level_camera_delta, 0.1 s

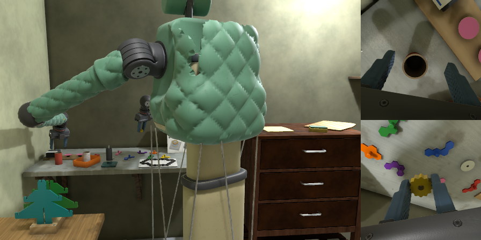R -270 349 1904, -22 95 22, -64 3 -77, 30. L -793 436 1789, -26 93 27, 72 0 69, 74. Base. Camera 553, 0 15 99, 100 0 0

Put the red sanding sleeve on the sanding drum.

R500500500500500500492 L500510499 B500500500
